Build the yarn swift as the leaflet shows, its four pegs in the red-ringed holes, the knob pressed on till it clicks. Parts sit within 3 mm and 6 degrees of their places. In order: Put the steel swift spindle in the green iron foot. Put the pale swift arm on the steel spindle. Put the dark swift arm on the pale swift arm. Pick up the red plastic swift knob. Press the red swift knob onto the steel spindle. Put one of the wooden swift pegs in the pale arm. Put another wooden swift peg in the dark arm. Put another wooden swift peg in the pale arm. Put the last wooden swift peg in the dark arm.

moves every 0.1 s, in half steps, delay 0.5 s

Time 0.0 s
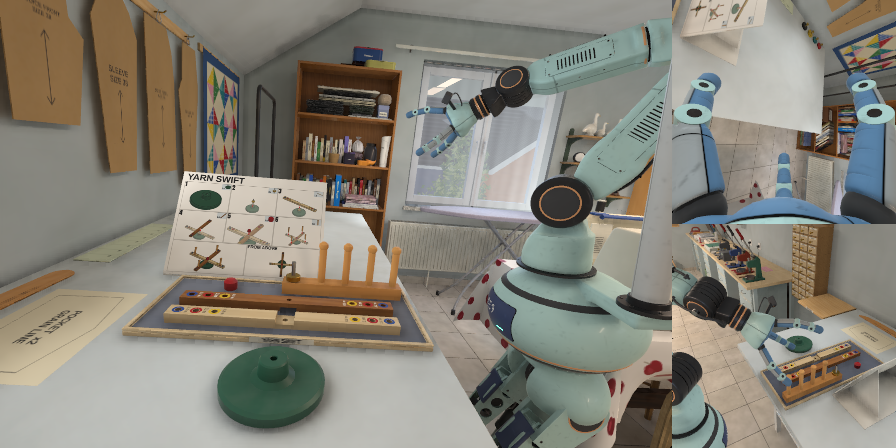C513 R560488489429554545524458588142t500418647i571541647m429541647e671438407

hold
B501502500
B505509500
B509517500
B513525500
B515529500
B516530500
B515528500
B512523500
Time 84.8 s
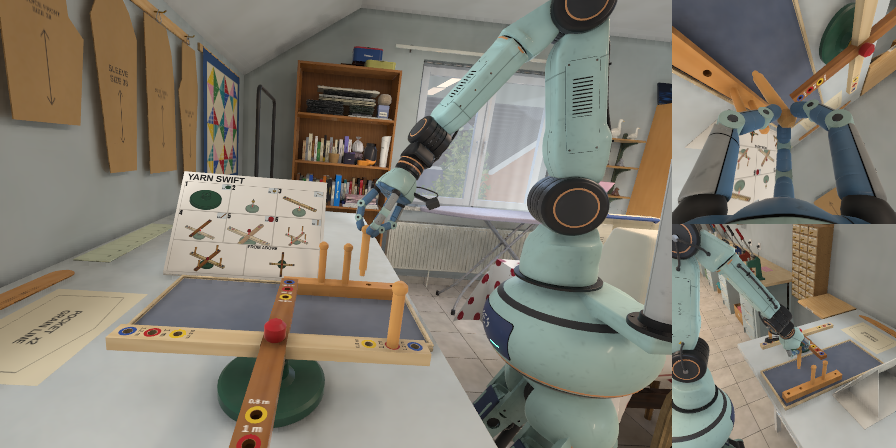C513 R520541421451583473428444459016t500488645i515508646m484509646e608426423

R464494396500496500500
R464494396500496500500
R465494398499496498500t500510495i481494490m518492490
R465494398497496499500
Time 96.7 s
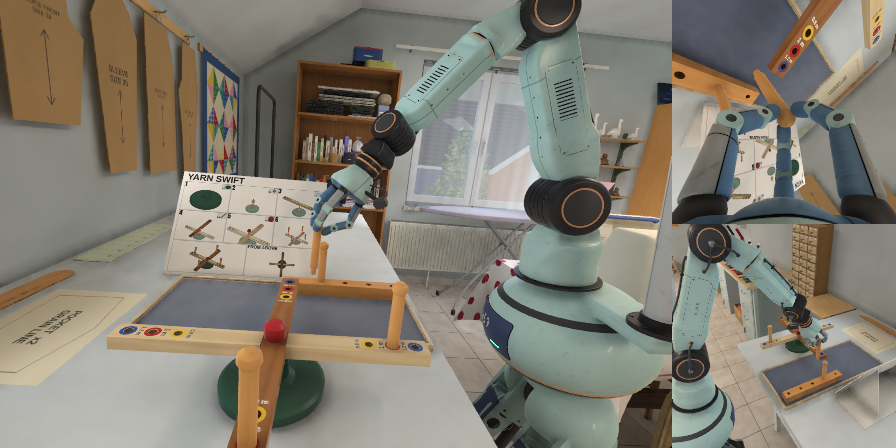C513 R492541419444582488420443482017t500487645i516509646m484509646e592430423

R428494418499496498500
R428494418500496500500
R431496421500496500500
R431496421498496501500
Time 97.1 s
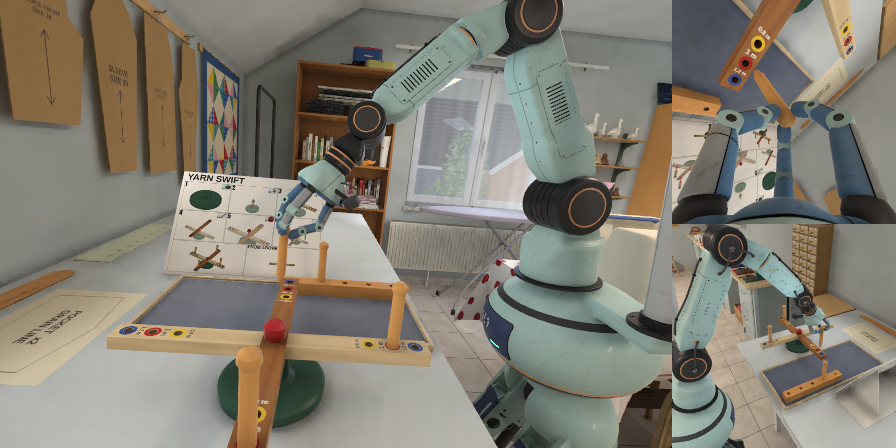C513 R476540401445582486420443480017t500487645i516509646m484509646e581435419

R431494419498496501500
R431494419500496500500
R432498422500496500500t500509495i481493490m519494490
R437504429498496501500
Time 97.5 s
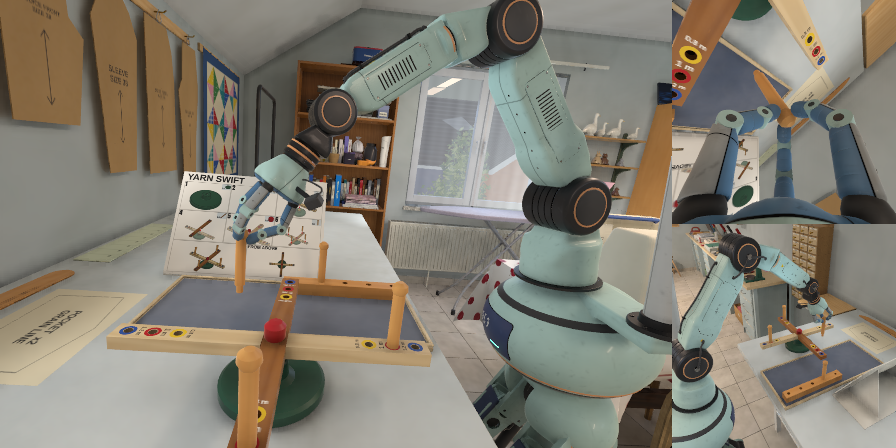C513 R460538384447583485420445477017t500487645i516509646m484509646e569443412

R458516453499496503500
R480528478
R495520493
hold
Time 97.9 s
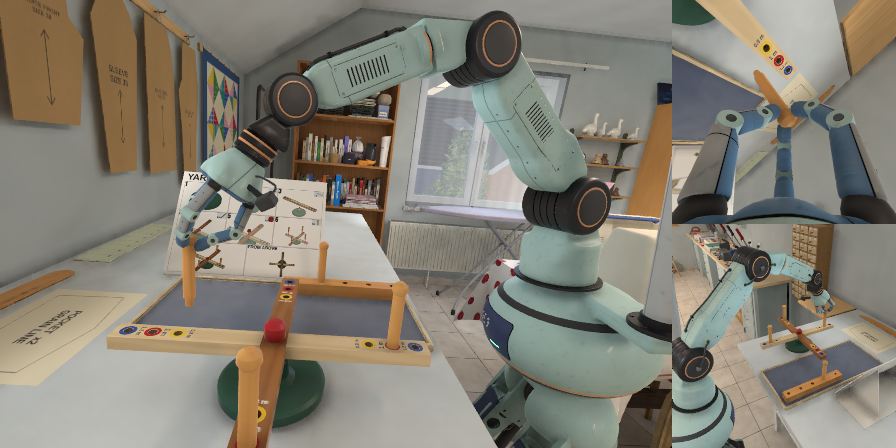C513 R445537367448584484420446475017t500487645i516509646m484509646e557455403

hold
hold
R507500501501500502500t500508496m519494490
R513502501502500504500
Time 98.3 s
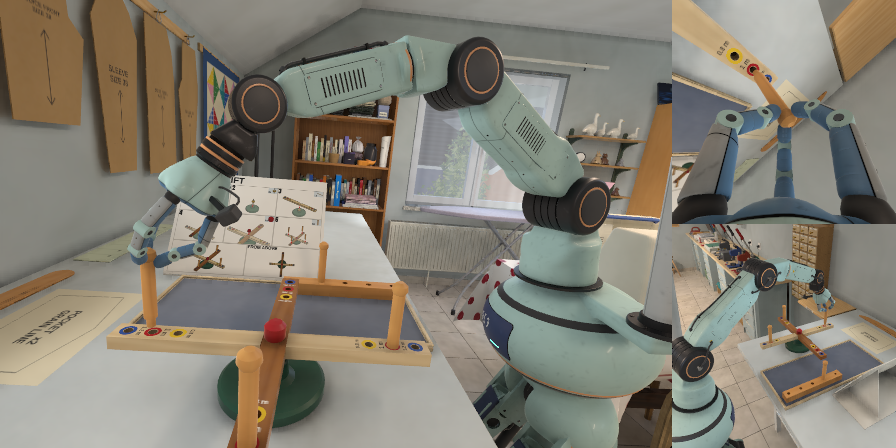C513 R437542358448584483420446473017t500487645i516509646m485510646e549467397

R511500500502500504500
hold
hold
hold
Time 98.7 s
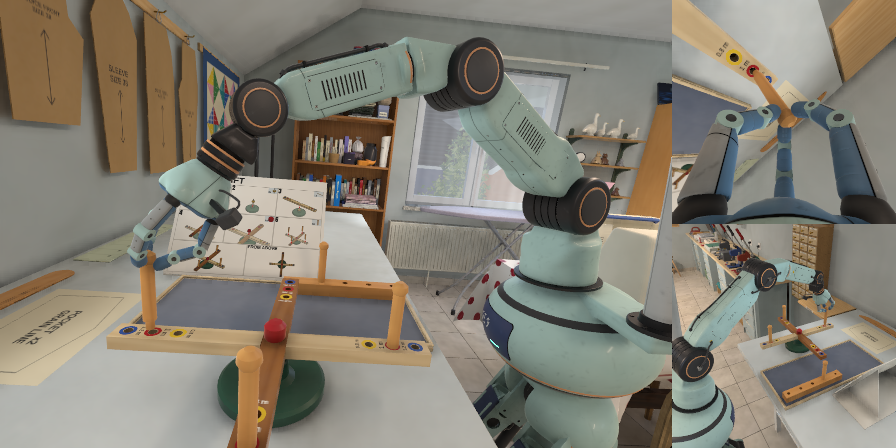C513 R438542358448584483421445473017t500487645i516509646m485510646e549467397

R500502500
R501506502t500507497
R501506502501500502500
R500506500
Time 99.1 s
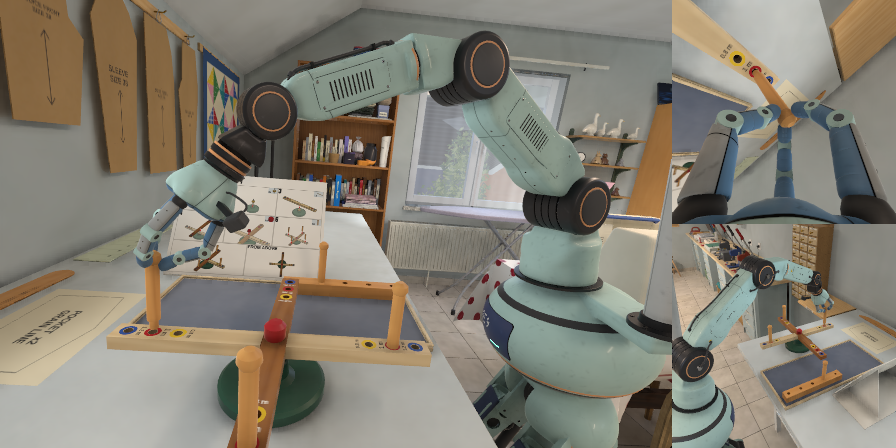C513 R439542358446583483422444473017t500487645i516509646m485510646e551464397

R499506498
R498506501
R498506501
R500506500
R500508500
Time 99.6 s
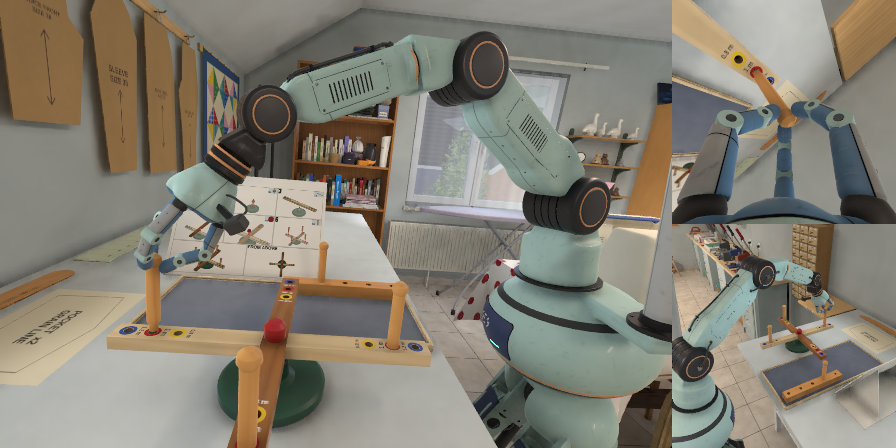C513 R439543358446582484422443473017t500487645i516509646m485510646e551464397

R500508500i480494489m520494489
R500508500
R502508499
R502508499
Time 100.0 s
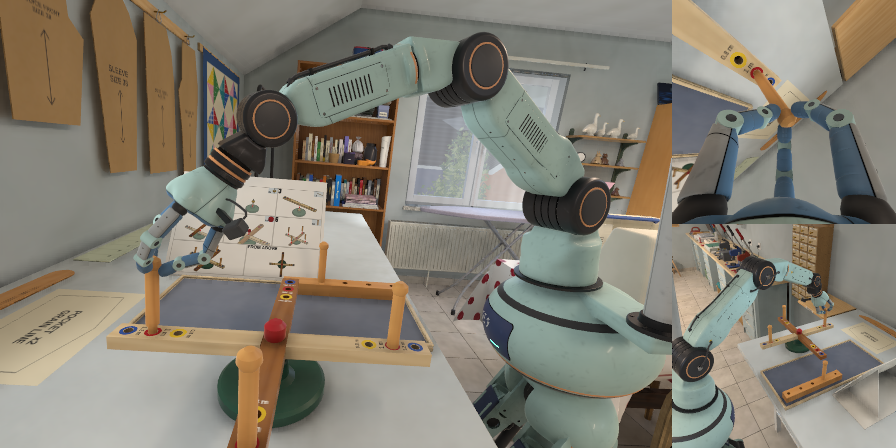C513 R439544358446582484422443473017t500487645i516509646m485510646e550465397

R499506498
hold
hold
Rt500506497
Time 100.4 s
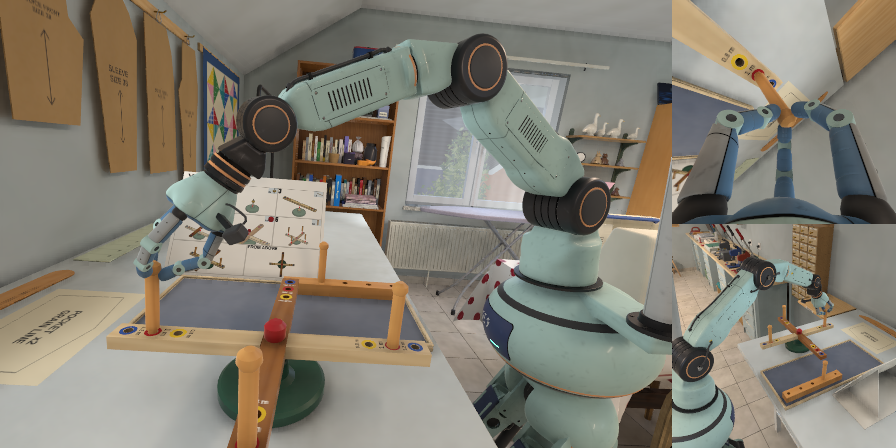C513 R439546358446582484422443473017t500487645i516509646m485510646e550466397

hold
hold
Rt500505498i483494492m516494492
Rt500502499i492498497m507498497
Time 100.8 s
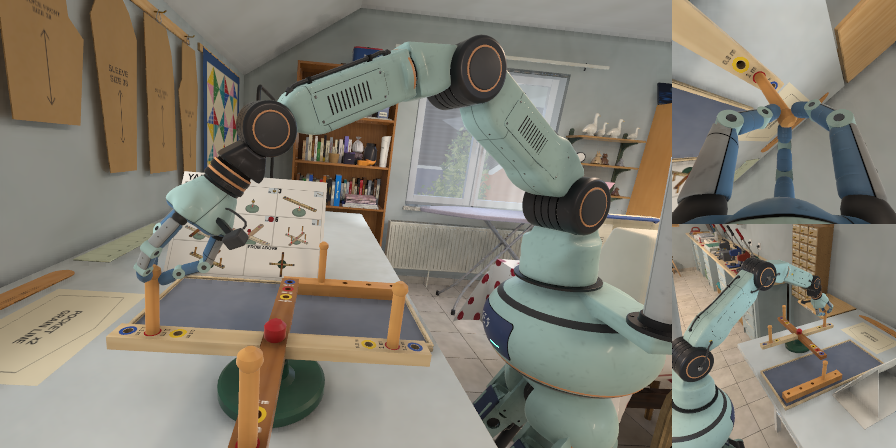C513 R439547358446582484422443473017t500487645i516509646m485510646e550466396

Rt500499500i501500500m499500500
Rt500497500i502501500m498502500
Rt500495500i504502500m497503500
Rt500485500i510506500m490506500
Rt500487501m490505500
Ri506504500m494503500
hold
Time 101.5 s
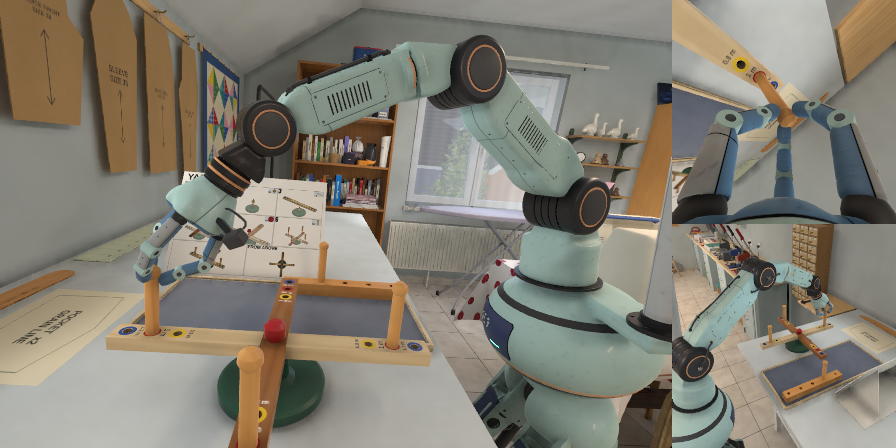C513 R439547358446582484422443473020t500486646i517510646m483510646e550466396

Rt500498500
Rt500499500
hold
R503498501
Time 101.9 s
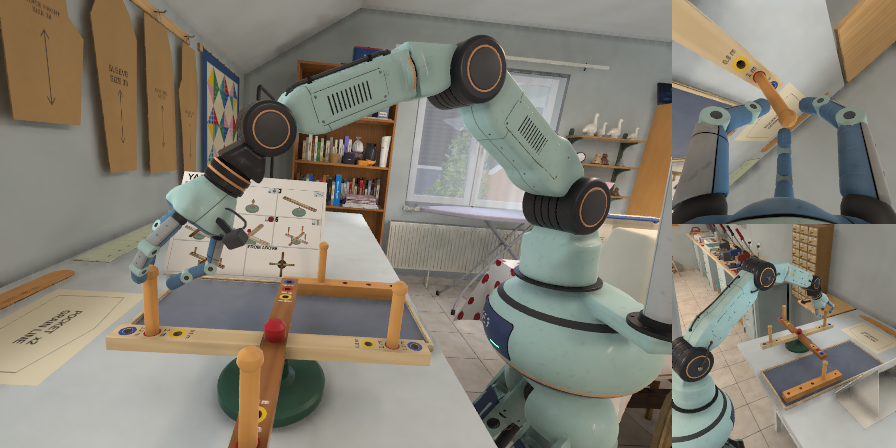C513 R439547358446582484422443473042t500472646i526515646m475515646e550466396

R508484503
R514464507
R528450521
R544444538
R554460560
R556484576499498498500
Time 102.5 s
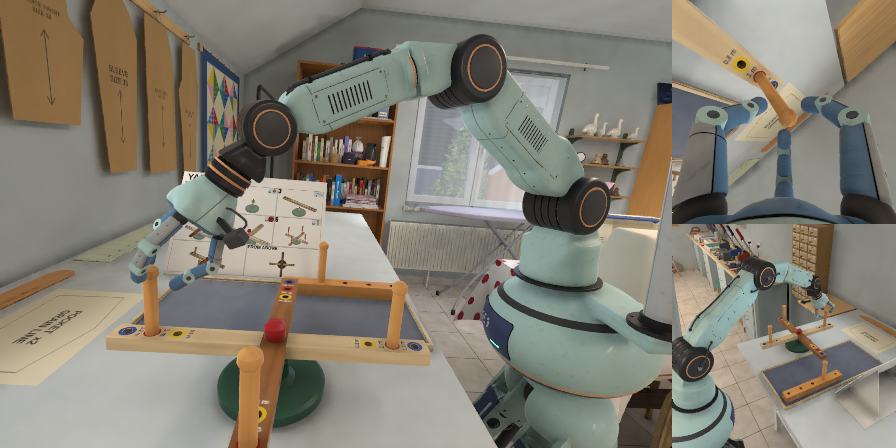C513 R439546358446582484422443473045t500470646i526515646m474515646e550466397

R558500584
R556504585
R558504584499498498500
R558504584
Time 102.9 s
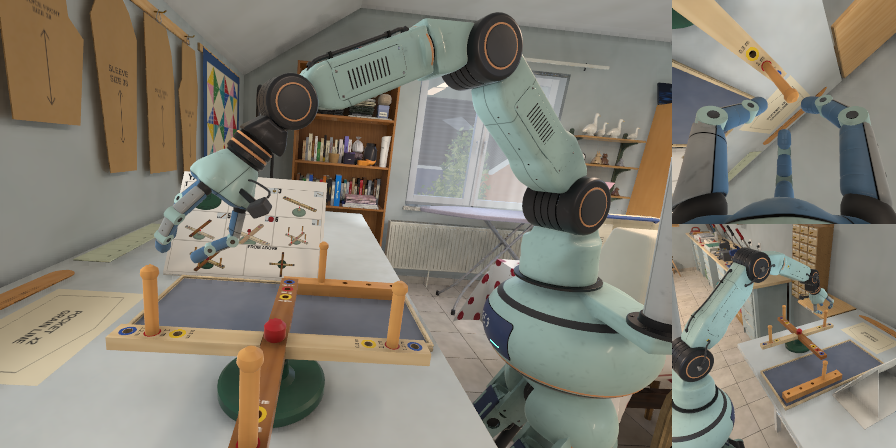C513 R447536364445582484423443473045t500470646i526515646m474516646e556456400

R558504584
R558504584
R556504585
R557504587499498498500
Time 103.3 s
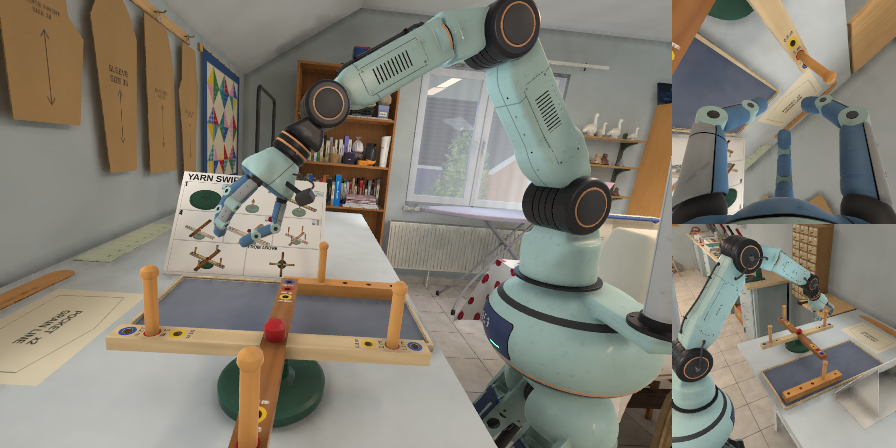C513 R459536382445582482423443472045t500470646i526515646m474516646e567445410

R558504586
R558504584
R557506582501498497500
R558506584
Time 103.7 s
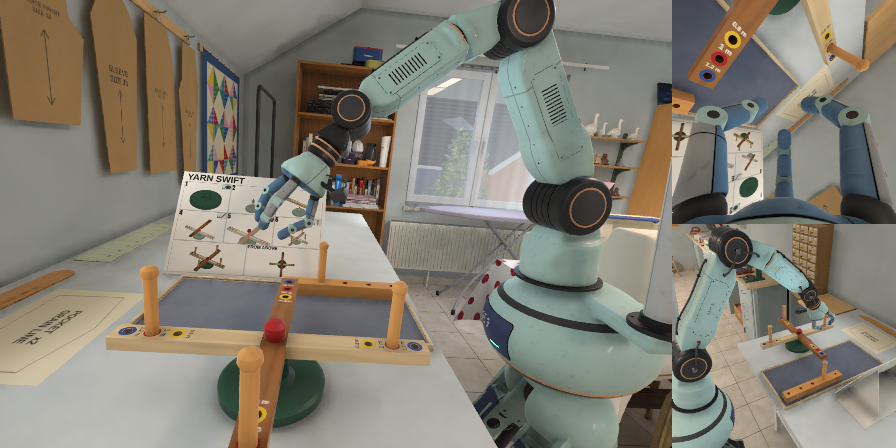C513 R472536400446582481423443472045t500470646i526515646m474516646e577437418

R558504584
R558506584500498500500
R548522573
R536542559
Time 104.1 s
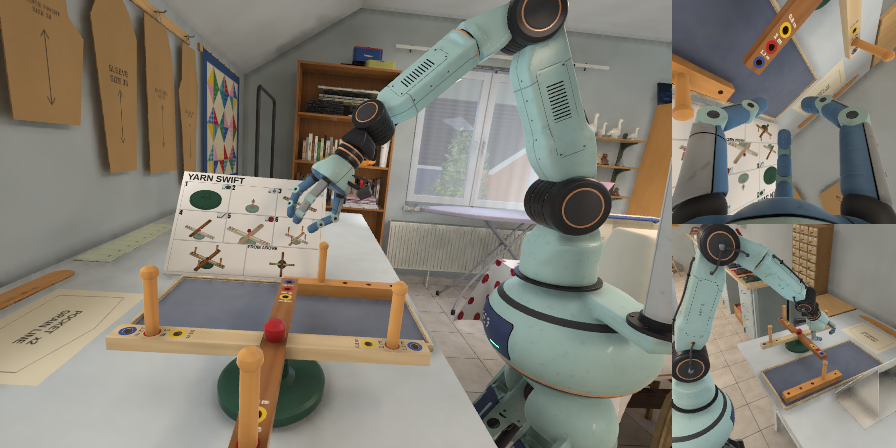C513 R485537418446582480423443472045t500470646i526515646m474516646e586433424

R517550534501500497500
R504546514
R498528501
hold
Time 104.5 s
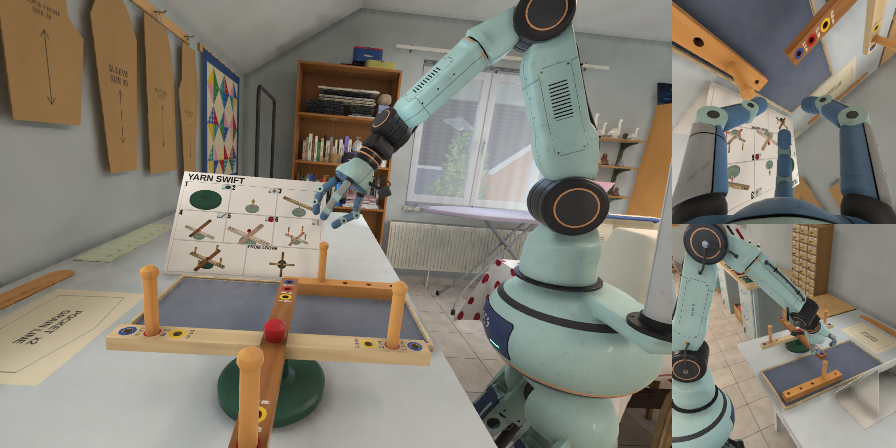C513 R498538436446582479424442471045t500470646i526515646m474516646e593430428

hold
hold
R496514500500498500500t500503500i498498500m502499500
R490528498t500505500i496498500m503498500
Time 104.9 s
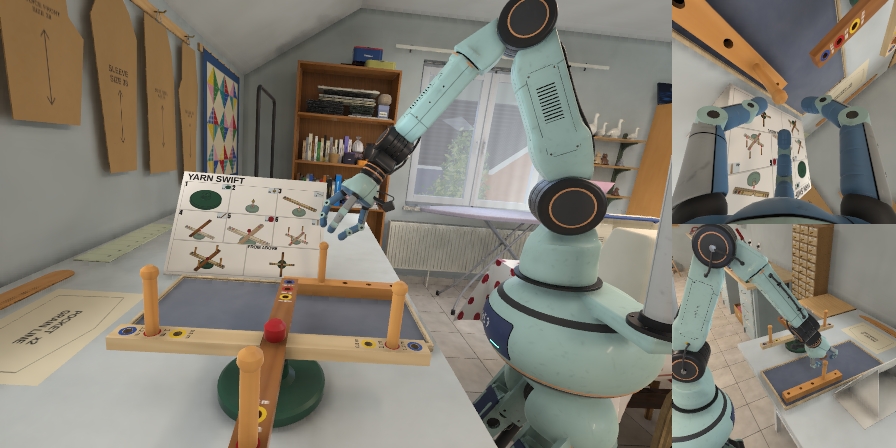C513 R501548442447582479423443471045t500470646i526515646m474516646e589432431

R487534495i496498500
R484532494499500503500t500505500i496498500m503498500
R487526495t500504500i496498500m503498500
R490520496t500504500i496498500
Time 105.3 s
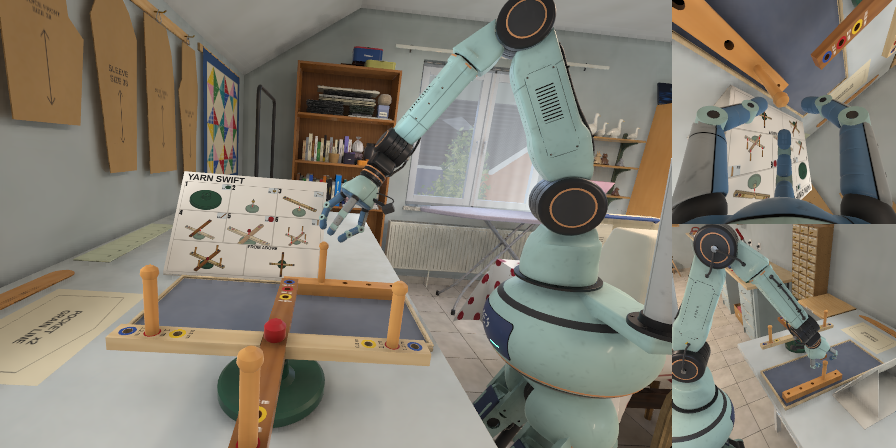C513 R501548442447582479423443470045t500470646i526515646m474516646e588432432

R494510496t500504500i496498500m503498500
Rt500504500i496498500m503498500
Rt500504500i496498500
Rt500504500i496497500m503498500
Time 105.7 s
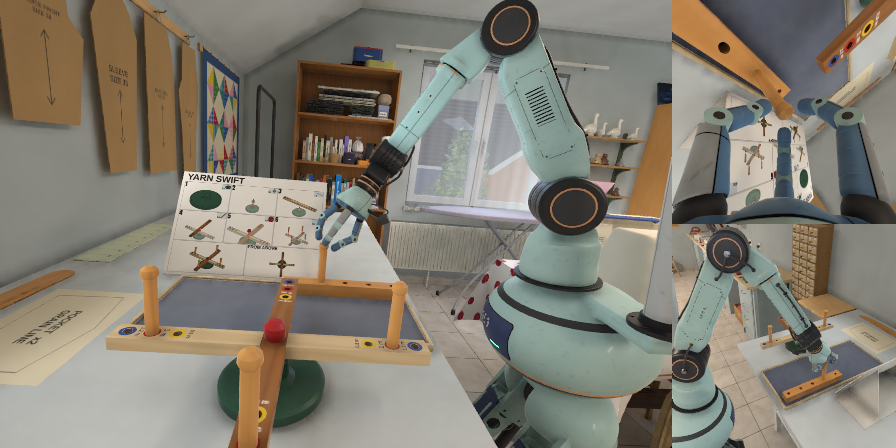C513 R498555441447582479424442470035t500476646i522513646m477513646e582435434

Rt500504500i496497500m503498500
Rt500505500i498499500
Rt500503499i496498498m504498499
Rt500507496i489494494m511494495
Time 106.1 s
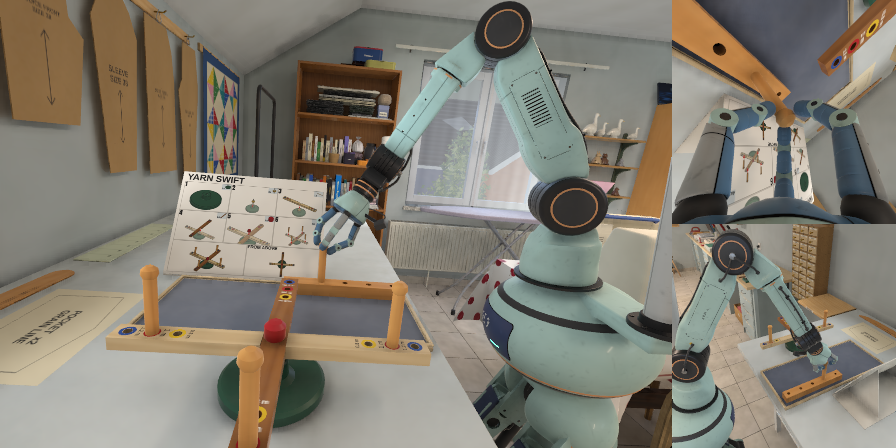C513 R497557440446582479424442470025t500481646i518511646m481511646e579437434

Rt500511493i483490489m517490490
Rt500512494i483491490m518490490
R498496501t500510494
R498476501t500510495m517491491
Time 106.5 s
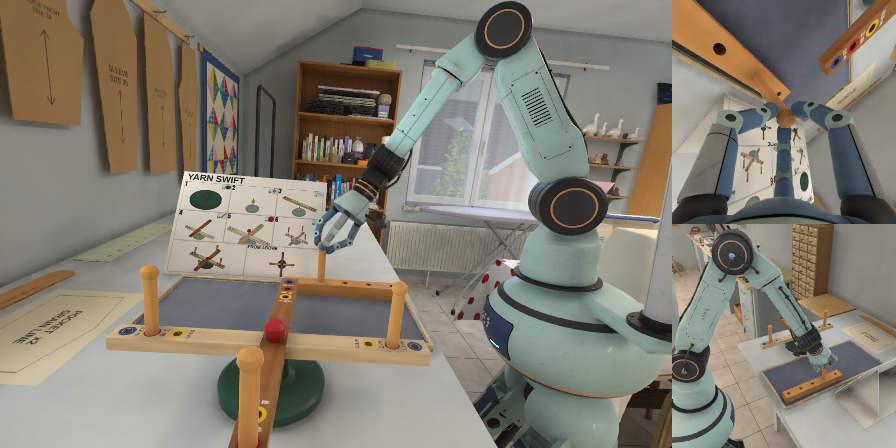C513 R497557440446582479424442470021t500485647i516509647m482511647e579437434

R498452496i483493491
R492432482502498499500
R484426461
R472444434501496497500
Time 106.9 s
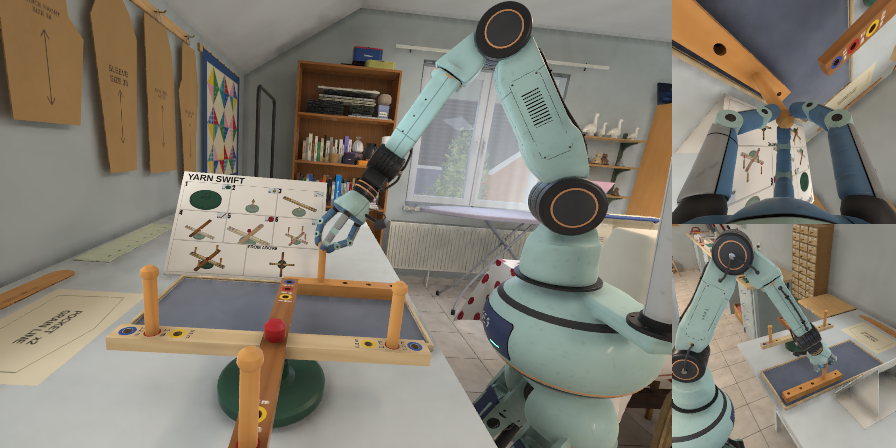C513 R497557440446582479424442470017t500486645i514507646m483510646e579437434

R463468414500494496500
R458482407500492496500
R459484404501492497500
R462486405501494497500
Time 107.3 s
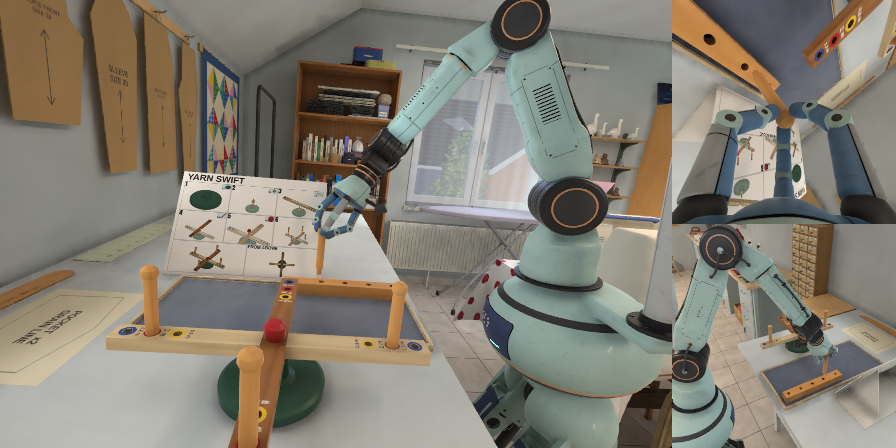C513 R496546438447582479424443469017t500487645i514508646m483509646e585434431

R466492415499494498500
R476510443i483494491m518492490
R489526474500498500500
R497520493
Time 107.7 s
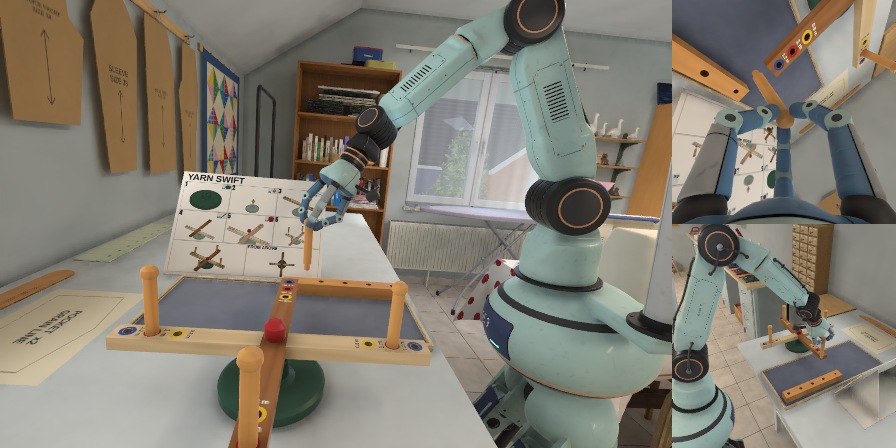C513 R487539419450584477424445465017t500487645i514508646m483509646e587432426

hold
hold
hold
R501504497499500503500
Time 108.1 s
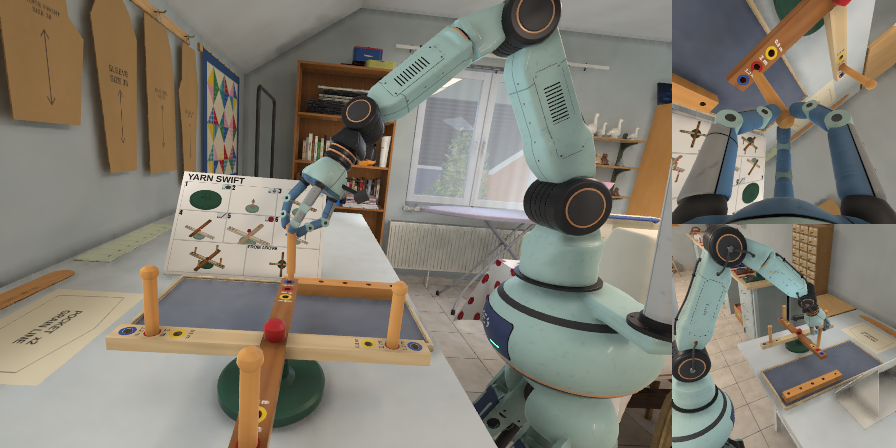C513 R481540404452585476424447462017t500487645i514508646m483509646e582435421

R504508494500500504500t500509496i482495491
hold
R501502497
hold
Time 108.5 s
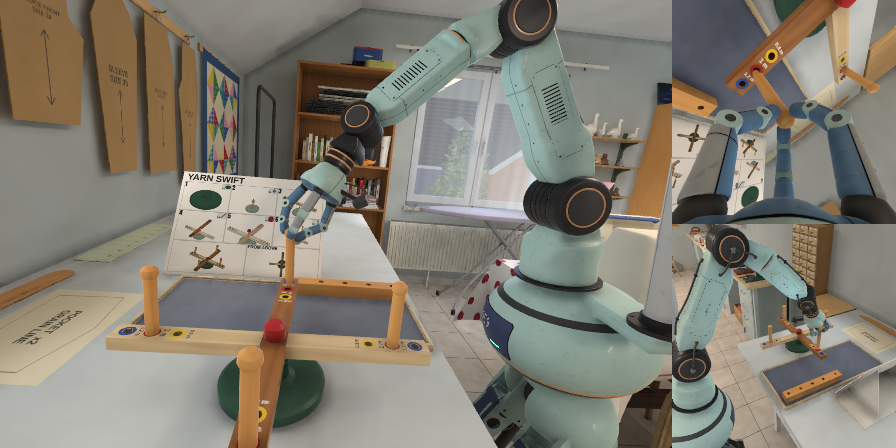C513 R481541404452585476425447462017t500487645i514508646m483509646e580436421

hold
hold
R498500501
R498502501502500499500m519493490
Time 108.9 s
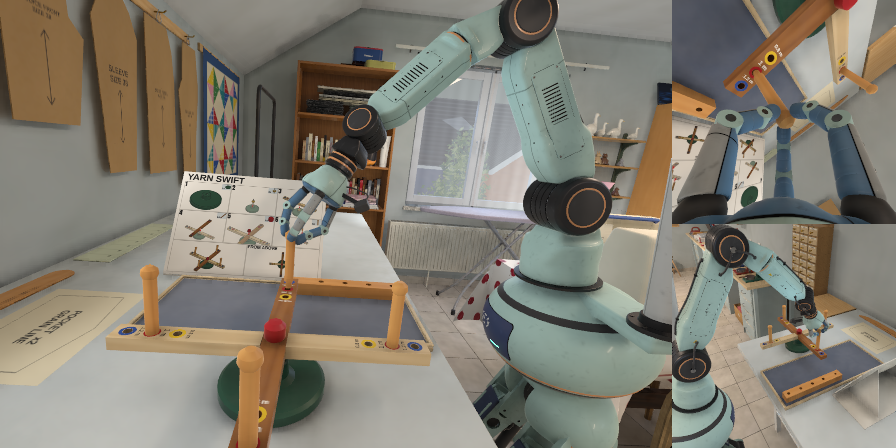C513 R481542403451584476426445462017t500487645i514508646m483510646e580435421

R498506501
R497506499
R498506501
R498504501
R498506501
R500508500
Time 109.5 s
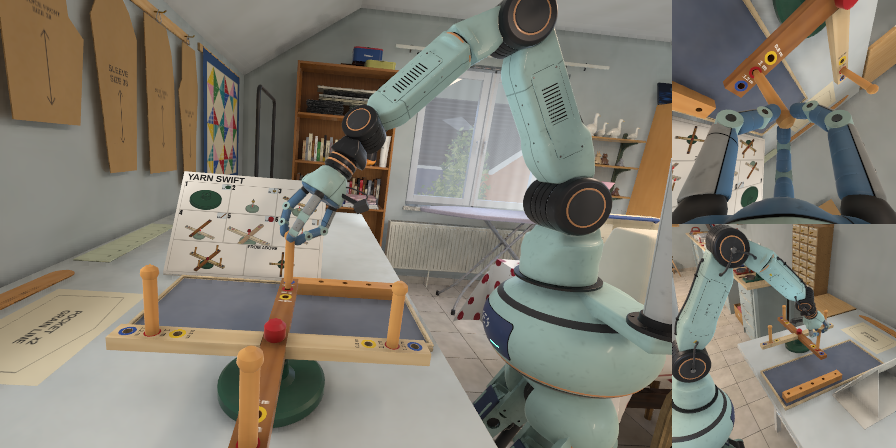C513 R481543403451584477425446462017t500487645i514508646m483510646e580436420

R502508499
R502508499
R503508501t500507497
R503508501
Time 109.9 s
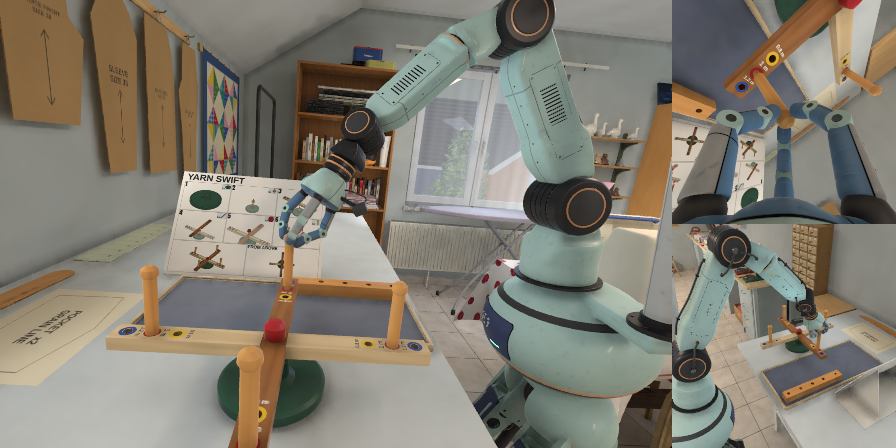C513 R481544403451584477425446461017t500487645i514508646m483510646e579436420

R500506500
R500506500
Ri481495490
hold
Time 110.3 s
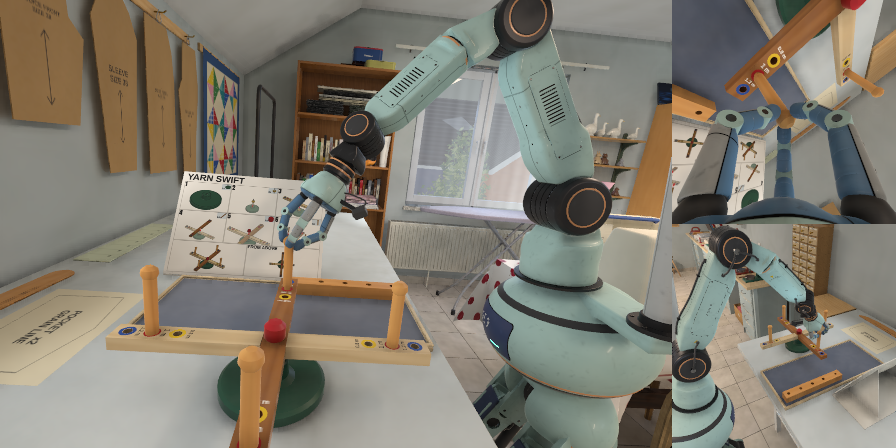C513 R481546403451584477425446461017t500487645i514508646m483510646e578437420

hold
Rt500504499i490498496m510496496
Rt500499500i500499500m501500500
Rt500498500i502501500m498501500
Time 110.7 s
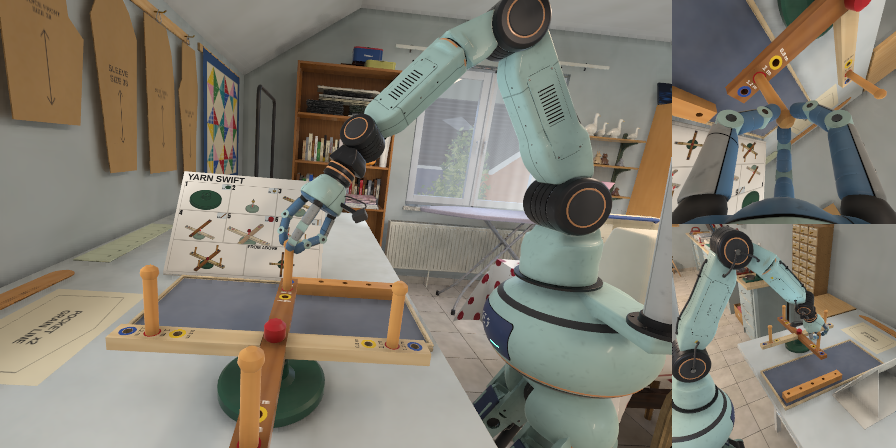C513 R481547403451584477425446461017t500487645i514508646m483510646e577437420

Rt500496500i503502500m497502500
Rt500487500i509506500m491505500
Rt500475501i520512500m479512500
Ri518510500m484509500
Rt500486500m491505500
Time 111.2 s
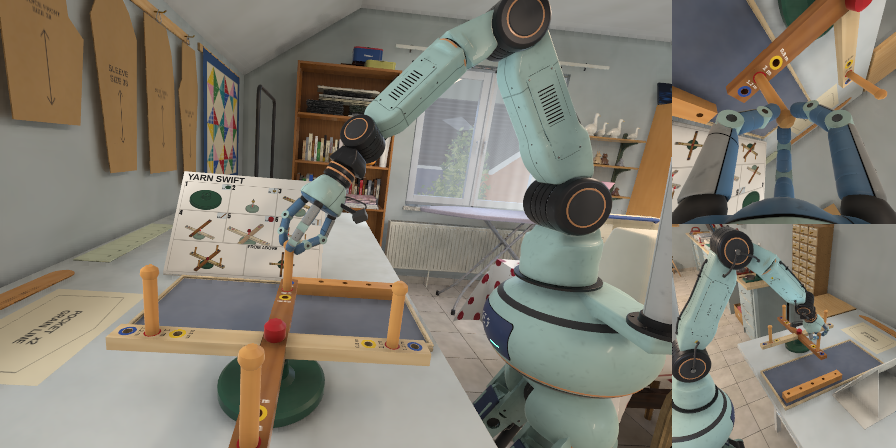C513 R481547403451584477425446461019t500486646i515509646m482511646e577437420

Rt500495500
Ri502501500
hold
hold
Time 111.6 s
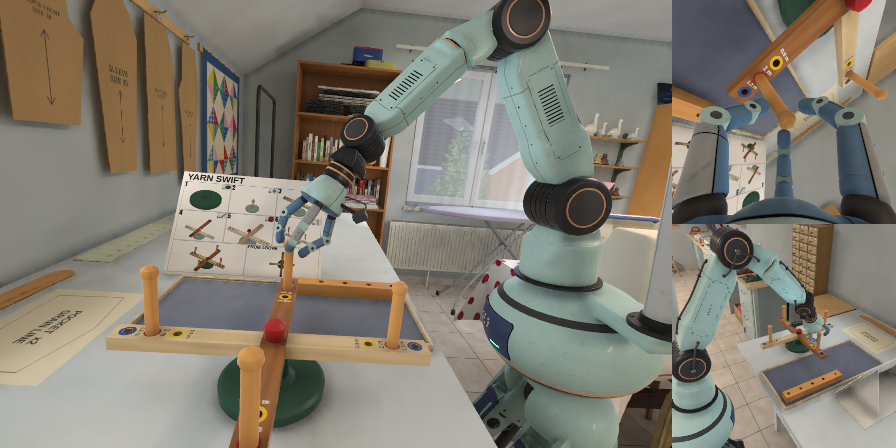C513 R481547403451584477425446461051t500468647i527516647m469518647e577437420

R503490501
R510472504
R521452508
R531436511499498498500
R544430512493492494500
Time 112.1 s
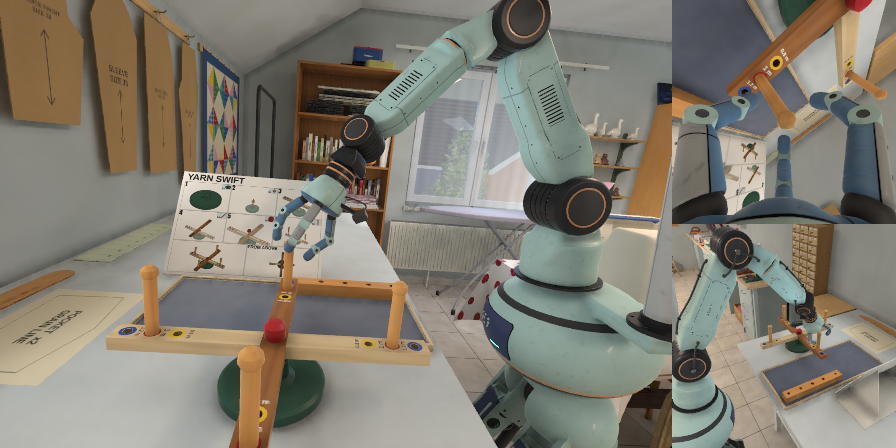C513 R481547403451584477425446461066t500459647i536521646m464521647e577437420

R559436510486486488500
R566442511482482484500
R569444510480478483500
R569446508480478484500
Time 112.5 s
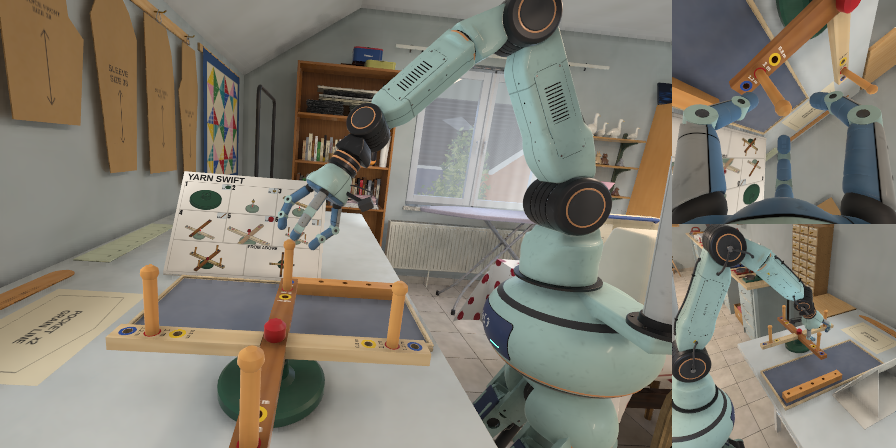C513 R484540404451584477425446461066t500459647i536521646m464521647e582435421

R567450509480480484500
R557460506483484486500
R541470504487488490500
R522484501493492494500
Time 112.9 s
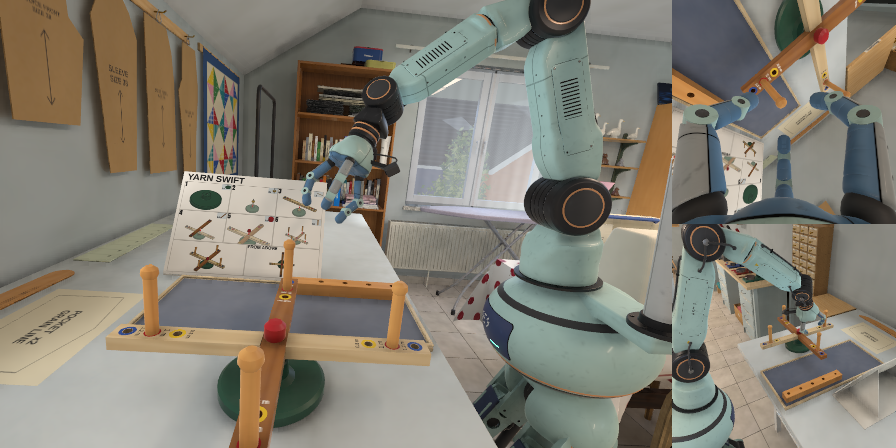C513 R497526406461585463425448459066t500459647i536521646m464521647e595429423

R509492501
R503498501499498498500
R500500500
hold
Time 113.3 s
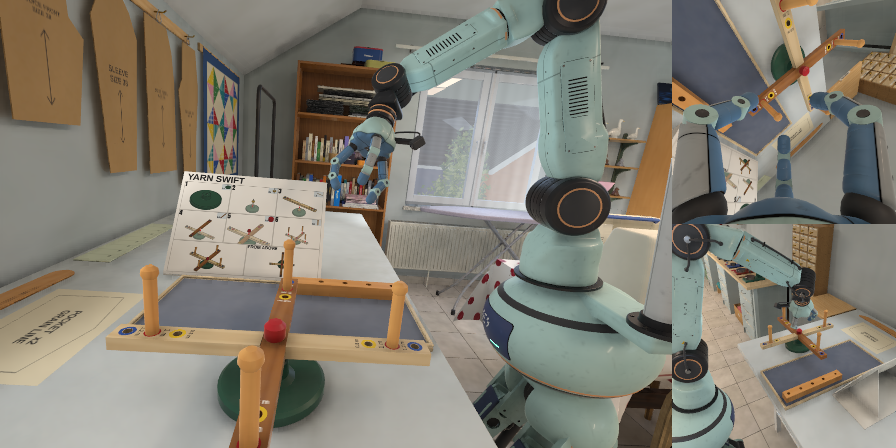C513 R511516407474582449426449456066t500459647i536521646m464521647e603427424

hold
hold
hold
hold
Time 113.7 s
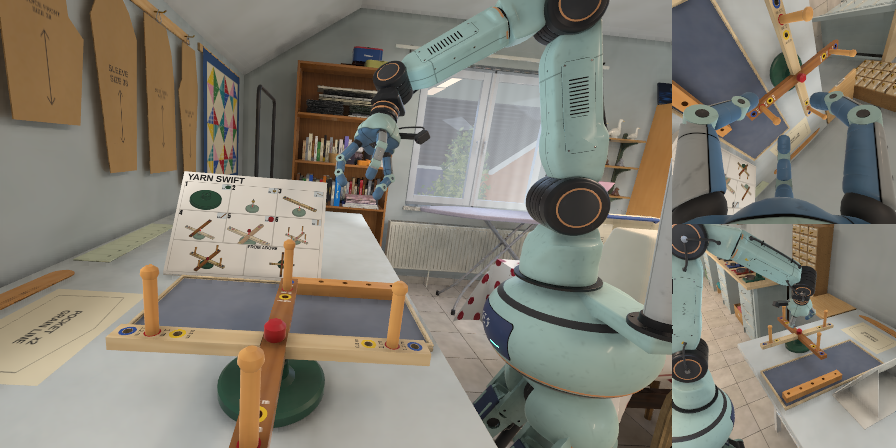C513 R513514407477581446426450455066t500459647i536521646m464521647e605427424

hold
hold
hold
hold
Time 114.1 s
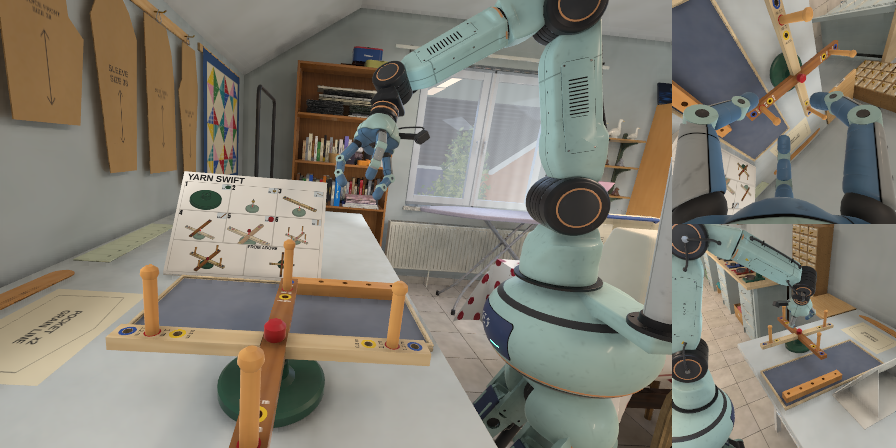C513 R513514407478581446426450455066t500459647i536521646m464521647e604427424

hold
hold
hold
hold
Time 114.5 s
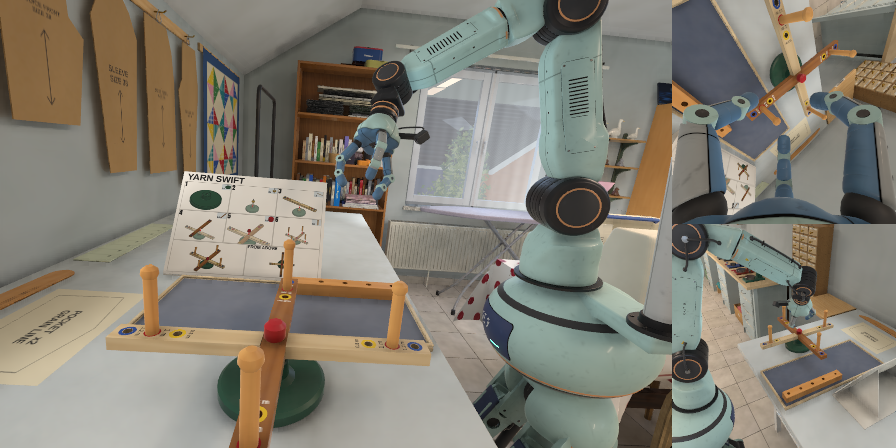C513 R513514407478581446426450455066t500459647i536521646m464521647e604427424

done
